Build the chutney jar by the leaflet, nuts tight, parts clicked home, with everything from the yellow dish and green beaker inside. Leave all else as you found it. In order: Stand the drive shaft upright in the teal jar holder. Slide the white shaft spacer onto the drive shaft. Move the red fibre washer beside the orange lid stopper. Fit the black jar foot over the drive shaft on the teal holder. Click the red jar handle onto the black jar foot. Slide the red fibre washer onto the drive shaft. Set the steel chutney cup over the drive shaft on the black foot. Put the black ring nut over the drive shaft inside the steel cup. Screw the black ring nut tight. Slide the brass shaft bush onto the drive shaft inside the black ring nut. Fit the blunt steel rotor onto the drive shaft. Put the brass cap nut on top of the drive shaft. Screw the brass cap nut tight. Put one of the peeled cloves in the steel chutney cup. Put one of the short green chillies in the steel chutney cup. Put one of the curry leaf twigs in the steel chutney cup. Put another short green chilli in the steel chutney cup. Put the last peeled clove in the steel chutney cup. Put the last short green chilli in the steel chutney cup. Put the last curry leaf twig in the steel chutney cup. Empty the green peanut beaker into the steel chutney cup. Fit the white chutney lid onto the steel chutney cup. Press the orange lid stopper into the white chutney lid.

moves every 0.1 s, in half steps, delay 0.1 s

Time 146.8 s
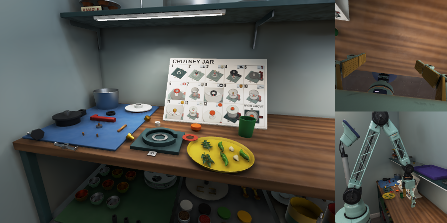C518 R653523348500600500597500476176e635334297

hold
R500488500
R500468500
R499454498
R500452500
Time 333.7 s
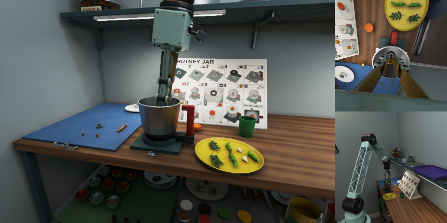C518 R497534373486599504476500403020e558371297

R500514500498500501500
R500514500
R500514500
R500512500
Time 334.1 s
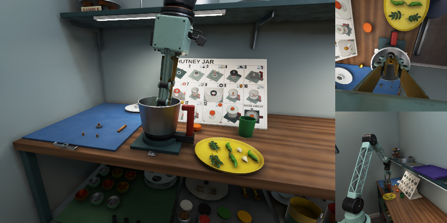C518 R497537373486599502476499403020e557373299

R500510500
hold
hold
hold
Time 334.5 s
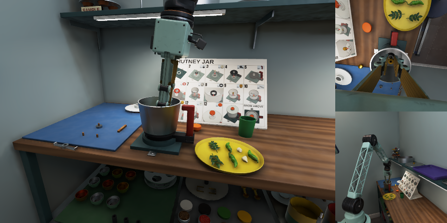C518 R497538373486599503476499403020e557373300

R500506500
R500514500
R500526500
R500532500
R500528500
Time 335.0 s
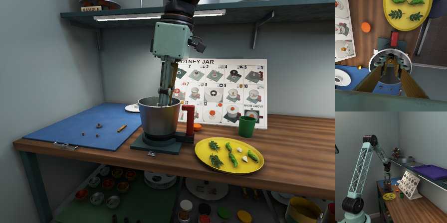C518 R497541373486599502476499403020e556374301

R500516500
hold
hold
R500502500500500500512
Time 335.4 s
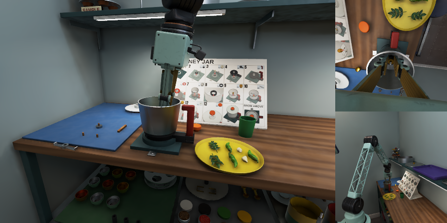C518 R497545373486599503476499403020e555376303

hold
hold
hold
hold
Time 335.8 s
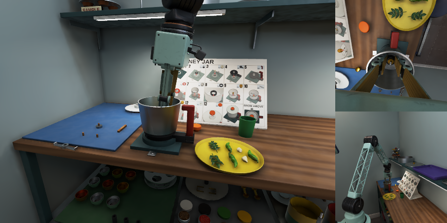C518 R497545373486599503476499403032e555376303

hold
R500488500
R500472500
R500446500
R497430499499498498500
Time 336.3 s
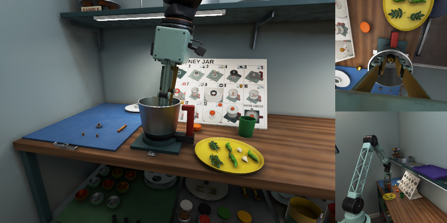C518 R497541373486599503476499403032e556375302

R490428496499494498500
R480438493499488498496
R468454485501482497500
R457466481503476497500
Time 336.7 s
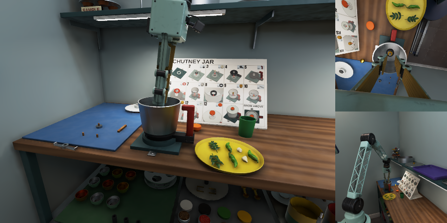C518 R495527372487599502482500402028e559370295

R446482475503470497500
R436492473503466497500
R433500470503464497500
R434502471503462497500
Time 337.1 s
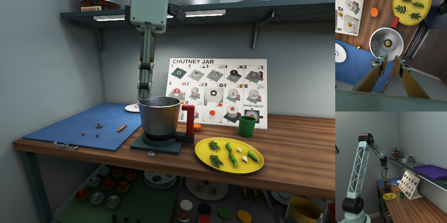C518 R480523366490599502509503400028e552371290

R433502470502462499500
R431502470502464499500
R434500471502464499500
R433504474501462497500
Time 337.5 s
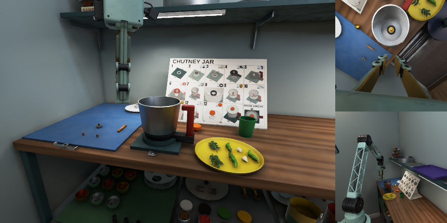C518 R466523359492600502536505407028e543374289

R436514481501462497500
R436520488502464499500
R439528495502464499500
R439534500502464499500
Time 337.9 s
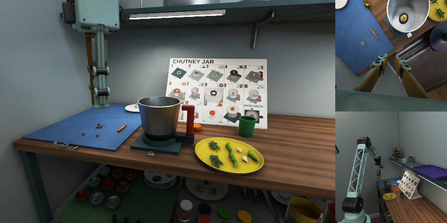C518 R454526356495600501558504419028e535378290

R440540508502464499500
R441542510500462500500
R441544510500462500500
R442544511502464499500
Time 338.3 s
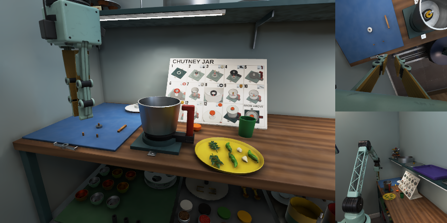C518 R441535358497600500579502439028e523387294

R443544509502464499500
R441544510502464499500
R446542510502466499500
R454536509502470499500
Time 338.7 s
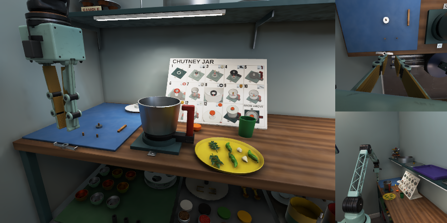C518 R428544360500600499593500463028e511398299

R466534508501478502500
R479532502501488502500
R490524502502494504500
R496516500
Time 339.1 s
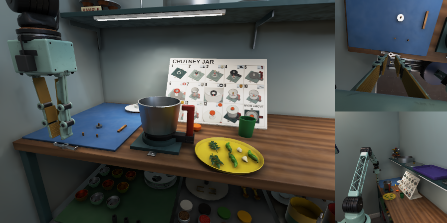C518 R422551361501600499597499476028e504407302

R500508500501500502500
hold
hold
hold
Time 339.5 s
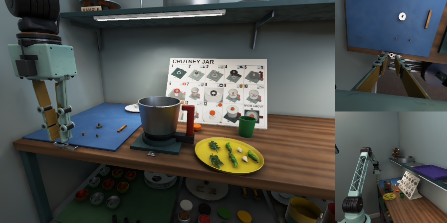C518 R421553361500600500597500477028e503407302

hold
R501508502
R501518502
R500528500
R500530500500498500500
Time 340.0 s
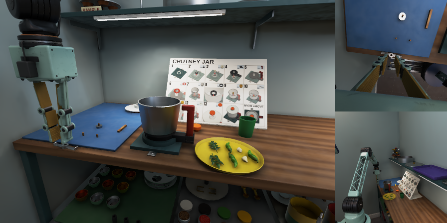C518 R421556362500600500597500477028e502409303

R500524500
R500514500
R502506499
hold
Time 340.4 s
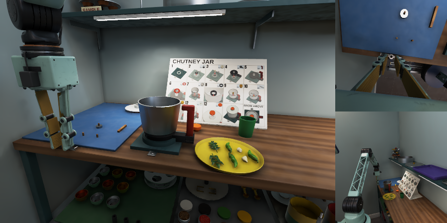C518 R421560362500600500598500478028e501410304

R500500500
hold
R500500500500500500481
hold
hold
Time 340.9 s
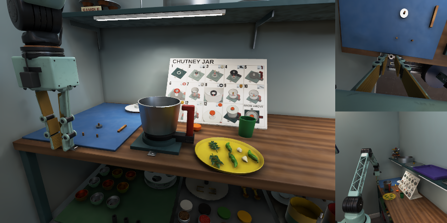C518 R422560362500600500598500478028e502410304

hold
hold
hold
hold
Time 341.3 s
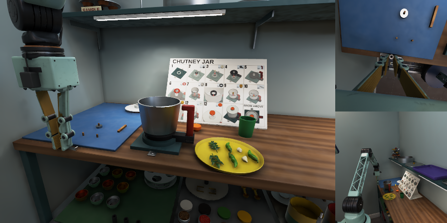C518 R422560362500600500597500478017e502410304

hold
R500492500
R504480498
R516460496
R530444494
R550430490500498500500
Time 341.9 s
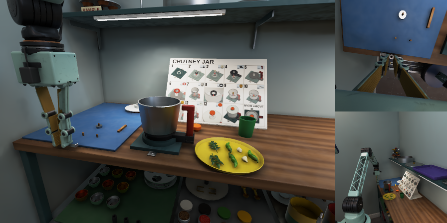C518 R423556361500600500598500478017e504407302

R564426486499496498500
R572424485499496498500
R575424488498496496500
R579430491
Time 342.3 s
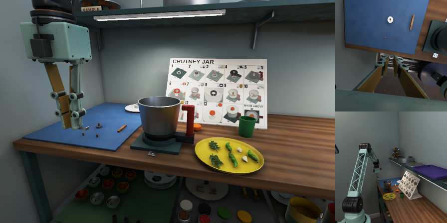C518 R438538358498600501598502480017e520389295

R578436493496496495500
R581446501497496497500
R584454510498496496500
R588466519498496496500
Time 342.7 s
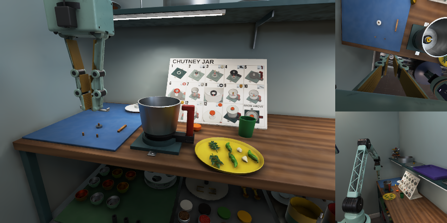C518 R455525357498600501599502483017e535378290

R591476527498496496500
R595488534498496496500
R594496537498496496500
R585508538
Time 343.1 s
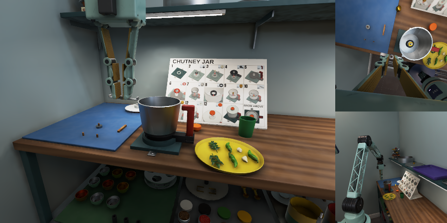C518 R472521362498600500599502486017e544374291

R576516535500498496500
R563528530
R551534524503498497500
R535540516
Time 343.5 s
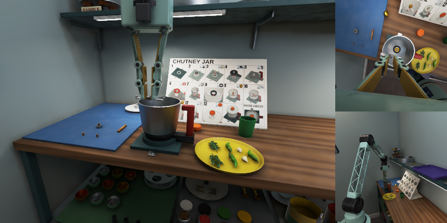C518 R490525370499600499599501488017e552373295

R522540510501498497500
R511538506
R505532502
R503522501
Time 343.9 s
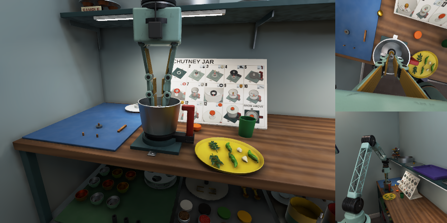C518 R494533372500600499599500489017e550375299

R500512500
R498506501
hold
R500500500
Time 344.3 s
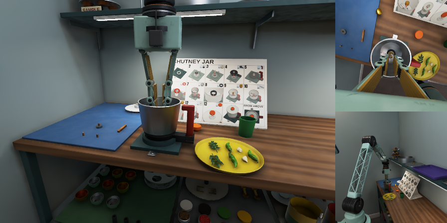C518 R494536372500600500599500489017e550376300

hold
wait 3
R500506500
R500512500
R498518501
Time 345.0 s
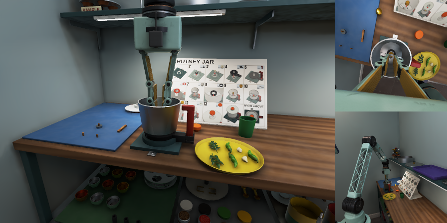C518 R494537372500600500599500489017e550376300

R500518500
R500518500
R500512500
R500506500
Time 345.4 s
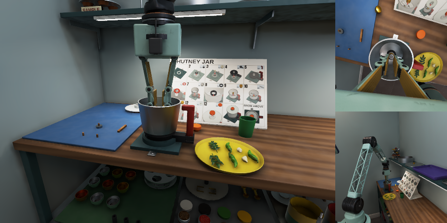C518 R494541372500600500599500489017e548378302

hold
hold
R500502500
R500506500
R500508500
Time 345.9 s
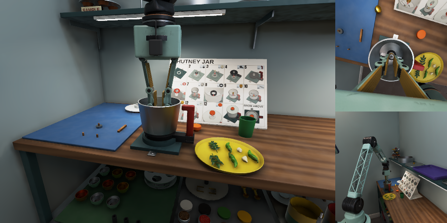C518 R494541372500600500599500489017e548378302

hold
R500502500
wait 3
R500500500500500500511
hold
